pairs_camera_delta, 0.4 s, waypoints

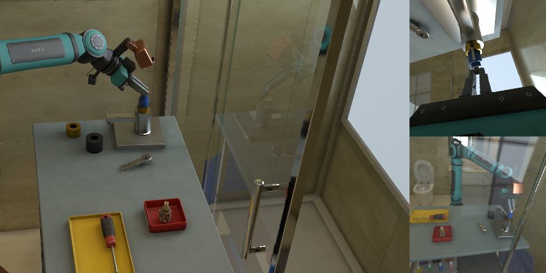R -184 -139 2028, 66 52 55, -19 -59 79, 9. Base. Camera 2104, 11 -81 -58

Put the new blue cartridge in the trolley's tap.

position x=-1 y=+10 z=+7 rotation rx=-0.3 ry=-0.2 rz=-0.1 grip=-9 | base forward=+0 left=+0 turn_left=+0.0
